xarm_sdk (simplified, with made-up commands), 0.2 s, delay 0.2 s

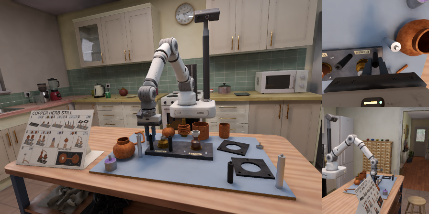R 657 -93 89, 0 0 -100, 2 -100 0, 18. Base. Camera 1360 196 402, -93 -30 -20, -29 95 -7
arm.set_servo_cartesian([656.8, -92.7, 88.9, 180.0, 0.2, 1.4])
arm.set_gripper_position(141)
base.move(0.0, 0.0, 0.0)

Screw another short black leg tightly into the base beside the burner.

arm.set_servo_cartesian([657.3, -92.5, 91.2, 179.9, 0.1, 34.7])
arm.set_gripper_position(257)
